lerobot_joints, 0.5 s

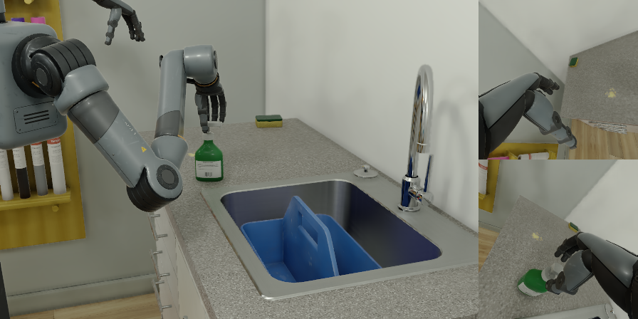R joints 10 34 -6 134 42 -88 6, 507 -196 333, 8 4 -100, 85 52 9, 52, tips 17 12 124, 27 81 125, 6 81 125, -16 82 121. L joints 102 84 -74 109 -92 76 -130, 528 156 530, 0 0 -100, -100 0 0, 96, tips 17 13 122, 29 -106 123, 6 -107 125, -18 -107 121. Torso joints 738. Camera -530 -1178 716, 72 61 -32, 64 -77 -1
{"right_j1.pos": 9.9, "right_j2.pos": 34.1, "right_j3.pos": -6.1, "right_j4.pos": 134.4, "right_j5.pos": 42.3, "right_j6.pos": -88.4, "right_j7.pos": 6.3, "right_grip.pos": 54, "right_thumb_x.pos": 17.2, "right_thumb_y.pos": 12.3, "right_thumb_z.pos": 123.9, "right_index_x.pos": 26.7, "right_index_y.pos": 81.0, "right_index_z.pos": 124.9, "right_middle_x.pos": 5.6, "right_middle_y.pos": 80.5, "right_middle_z.pos": 124.7, "right_ring_x.pos": -15.7, "right_ring_y.pos": 81.6, "right_ring_z.pos": 121.2, "left_j1.pos": 102.2, "left_j2.pos": 84.1, "left_j3.pos": -74.3, "left_j4.pos": 109.2, "left_j5.pos": -91.7, "left_j6.pos": 76.5, "left_j7.pos": -129.7, "left_grip.pos": 100, "left_thumb_x.pos": 16.9, "left_thumb_y.pos": 12.6, "left_thumb_z.pos": 122.0, "left_index_x.pos": 29.1, "left_index_y.pos": -106.0, "left_index_z.pos": 123.5, "left_middle_x.pos": 5.6, "left_middle_y.pos": -106.9, "left_middle_z.pos": 124.6, "left_ring_x.pos": -18.0, "left_ring_y.pos": -107.0, "left_ring_z.pos": 121.0, "t1.pos": 737.9}

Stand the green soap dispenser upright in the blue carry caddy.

{"right_j1.pos": 5.0, "right_j2.pos": 33.3, "right_j3.pos": -9.0, "right_j4.pos": 132.2, "right_j5.pos": 38.4, "right_j6.pos": -81.9, "right_j7.pos": 3.6, "right_grip.pos": 54, "right_thumb_x.pos": 17.1, "right_thumb_y.pos": 12.6, "right_thumb_z.pos": 123.9, "right_index_x.pos": 26.6, "right_index_y.pos": 81.5, "right_index_z.pos": 124.6, "right_middle_x.pos": 5.6, "right_middle_y.pos": 81.6, "right_middle_z.pos": 124.7, "right_ring_x.pos": -16.1, "right_ring_y.pos": 81.3, "right_ring_z.pos": 121.2, "left_j1.pos": 102.2, "left_j2.pos": 84.1, "left_j3.pos": -74.3, "left_j4.pos": 109.2, "left_j5.pos": -91.7, "left_j6.pos": 76.5, "left_j7.pos": -129.7, "left_grip.pos": 100, "left_thumb_x.pos": 16.9, "left_thumb_y.pos": 12.6, "left_thumb_z.pos": 122.0, "left_index_x.pos": 29.1, "left_index_y.pos": -106.0, "left_index_z.pos": 123.5, "left_middle_x.pos": 5.6, "left_middle_y.pos": -106.9, "left_middle_z.pos": 124.6, "left_ring_x.pos": -18.0, "left_ring_y.pos": -107.0, "left_ring_z.pos": 121.0, "t1.pos": 737.9}
